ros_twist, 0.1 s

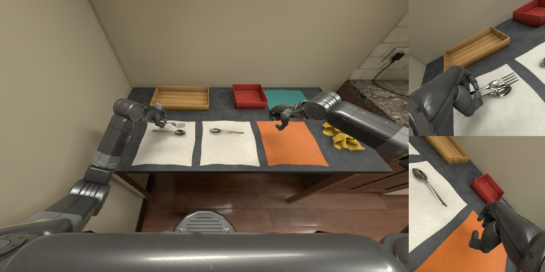R 501 -329 113, 0 0 -100, 97 26 0, 15, tips 17 26 106, 17 68 108, 7 44 74, -10 40 66, -22 39 59. L 532 197 83, 0 -26 -97, -100 3 -1, 0, tips 18 -36 106, 20 -52 108, 7 -45 63, -10 -43 56, -22 -42 51. Base. Head 0 53. Camera 68 -1 592, 60 0 -80, 0 -100 0

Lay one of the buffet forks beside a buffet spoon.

right_twist: {linear: {x: 0.000, y: 0.000, z: 0.000}, angular: {x: 0.00, y: 0.00, z: 0.00}}
right_gripper: {position: 0.015}
right_thumb: {thumb_x: 0.000, thumb_y: 0.000, thumb_z: 0.000}
right_index: {index_x: 0.000, index_y: 0.000, index_z: 0.000}
right_middle: {middle_x: 0.000, middle_y: 0.000, middle_z: 0.000}
right_ring: {ring_x: 0.000, ring_y: 0.000, ring_z: 0.000}
right_little: {little_x: 0.000, little_y: 0.000, little_z: 0.000}
left_twist: {linear: {x: 0.001, y: 0.005, z: -0.040}, angular: {x: -0.04, y: 0.00, z: 0.04}}
left_gripper: {position: 0.000}
left_thumb: {thumb_x: 0.000, thumb_y: 0.000, thumb_z: 0.000}
left_index: {index_x: 0.000, index_y: 0.000, index_z: 0.000}
left_middle: {middle_x: 0.000, middle_y: 0.000, middle_z: 0.000}
left_ring: {ring_x: 0.000, ring_y: 0.000, ring_z: 0.000}
left_little: {little_x: 0.000, little_y: 0.000, little_z: 0.000}
cmd_vel: {linear: {x: 0.000, y: 0.000}, angular: {z: 0.00}}
head: {pan: 0.00, tilt: 0.00}
